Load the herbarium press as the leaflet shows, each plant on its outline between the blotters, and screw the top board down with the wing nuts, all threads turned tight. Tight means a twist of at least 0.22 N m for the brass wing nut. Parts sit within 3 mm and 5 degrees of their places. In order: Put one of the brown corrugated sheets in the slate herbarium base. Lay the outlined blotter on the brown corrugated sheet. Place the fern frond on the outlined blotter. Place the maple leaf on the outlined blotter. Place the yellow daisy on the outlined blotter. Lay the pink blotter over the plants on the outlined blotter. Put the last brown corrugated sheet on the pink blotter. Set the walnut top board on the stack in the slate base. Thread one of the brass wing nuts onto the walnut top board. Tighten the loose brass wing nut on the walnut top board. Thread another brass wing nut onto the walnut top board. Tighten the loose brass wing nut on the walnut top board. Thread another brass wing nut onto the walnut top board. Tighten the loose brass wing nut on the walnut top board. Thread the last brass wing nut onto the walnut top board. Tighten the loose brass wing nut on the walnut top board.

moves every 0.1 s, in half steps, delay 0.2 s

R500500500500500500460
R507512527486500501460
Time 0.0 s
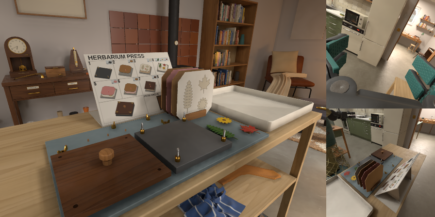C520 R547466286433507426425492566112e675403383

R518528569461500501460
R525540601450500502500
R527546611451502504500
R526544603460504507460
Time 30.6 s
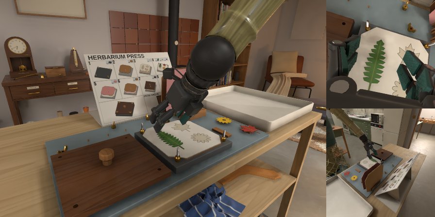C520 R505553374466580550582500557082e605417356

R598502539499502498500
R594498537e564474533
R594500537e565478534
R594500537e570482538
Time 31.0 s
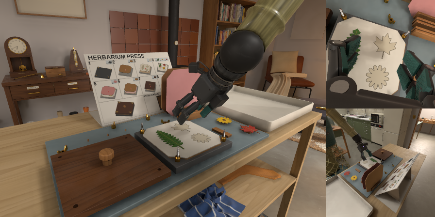C520 R524551382466580549582500557082e618411363

R596502539e573486538
R596502539e577490538
R593504536e577494538
R594510537
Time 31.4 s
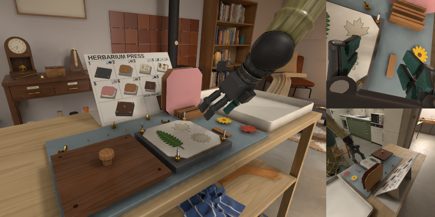C520 R545551390466580549582500557082e634407372

R593518538
R592524537499500498500
R585524534
R551516519
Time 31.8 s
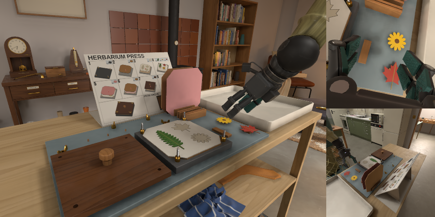C520 R566553399466580549582500557082e652408382

R516506505
hold
hold
R499522498e483516507
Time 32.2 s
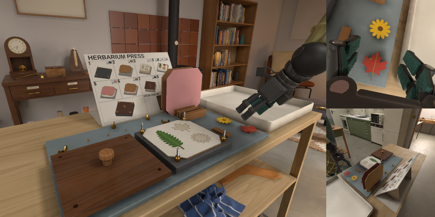C520 R578557404466580549582500557082e664411388

R500544500500498500500
R498546501
R498532501
R499526498
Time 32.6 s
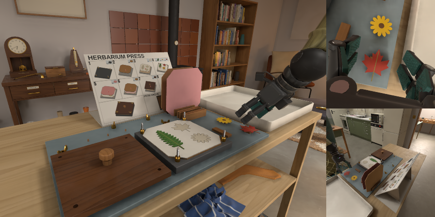C520 R578562403466581549582500557082e661415390

R500524497
R500516500
R500504500
hold
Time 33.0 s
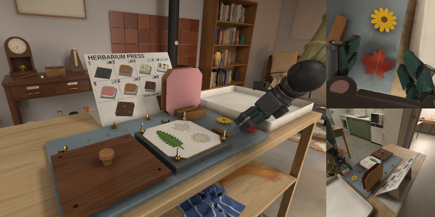C520 R578569403466581549582500557082e659421394

hold
hold
hold
R500500500500500500482
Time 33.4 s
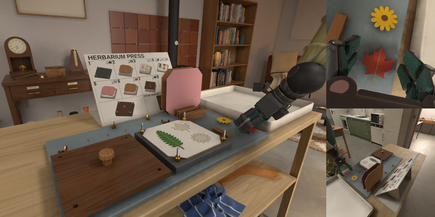C520 R578569403466581549582500558082e660422394

hold
hold
hold
R499480498
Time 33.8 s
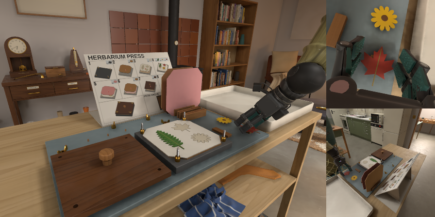C520 R578569404466581549582500558067e660422394

R499448498500500500496e510450470
R495428496
R488428497
R462448496
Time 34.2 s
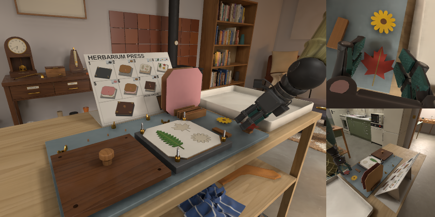C520 R578564404466581548582500558067e661417391

R425474493
R400492489e406494460
R391500486
R391500486
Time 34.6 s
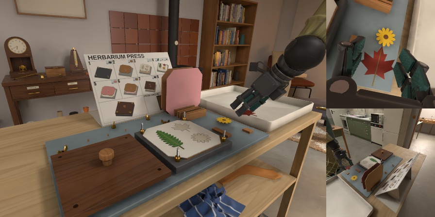C520 R569553402466581548582500557067e656407383

R391500486
R391502486
R392502485501500502500e417522462
R391500486
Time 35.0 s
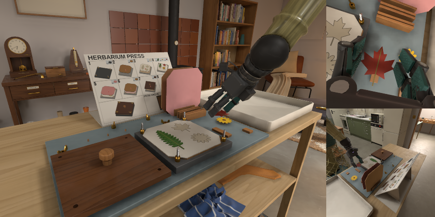C520 R545553400467581549582499557067e634409374

R391500486
R416502490
R461500494
R494498499
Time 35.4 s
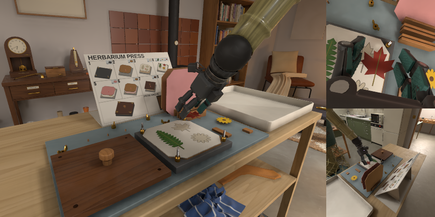C520 R521554397467581549582499557067e616414365

hold
hold
hold
R499528498
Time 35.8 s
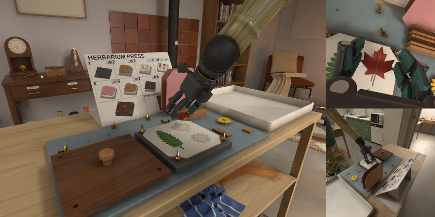C520 R516554396466580549582500557067e614416364

R499550498
R498546501
R500526500
Re493504498
